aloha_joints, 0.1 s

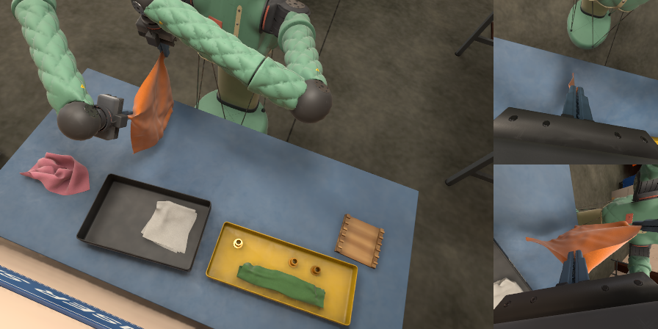R joints 120 24 -115 80 -29 111 140, 744 -75 315, -67 -1 -74, -74 -6 67, 2. L joints 107 22 -75 116 122 -100 102, 499 -76 342, -14 0 -99, -1 100 0, 2. Torso joints 546. Base. Camera 1150 373 1089, -45 -8 -89, -35 93 9
[1.872, 0.380, -1.301, 2.031, 2.131, -1.747, 1.773, 0.02, 2.089, 0.410, -2.008, 1.400, -0.503, 1.938, 2.443, 0.02, 0.546, 0.000, 0.000, 0.000]

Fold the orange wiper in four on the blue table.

[1.868, 0.381, -1.303, 2.035, 2.126, -1.745, 1.773, 0.00, 2.085, 0.412, -2.010, 1.407, -0.506, 1.930, 2.444, 0.00, 0.546, 0.000, 0.000, 0.000]
